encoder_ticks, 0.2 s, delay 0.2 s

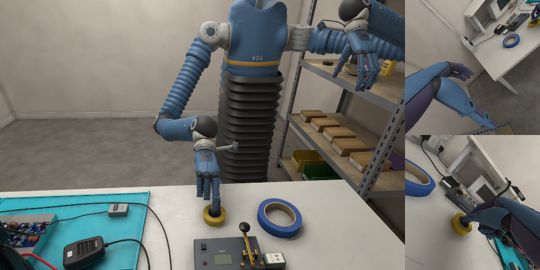R joints 36 29 -20 100 10 -61 30, 886 -321 24, 44 -3 -90, 90 -6 44, 0, tips 35 52 142, 23 55 142, 6 31 67, -8 28 62. L joints 93 49 -67 128 65 -98 72, 613 159 294, 0 0 -100, -100 0 0, 116, tips 15 27 139, 23 -111 142, 6 -111 142, -10 -112 137. Torso joints 287. Camera 1331 -383 502, -87 7 -49, 7 100 2
2452,2377,1823,3186,2158,1359,2384,0,35,52,142,23,55,142,6,31,67,-8,28,62,3102,2604,1284,3502,2784,930,2866,116,15,27,139,23,-111,142,6,-111,142,-10,-112,137,287

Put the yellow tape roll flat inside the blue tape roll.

2448,2376,1823,3182,2154,1366,2384,0,35,55,141,23,54,142,6,30,68,-8,28,61,3102,2604,1284,3502,2784,930,2866,116,15,27,139,23,-111,142,6,-111,142,-10,-112,137,287
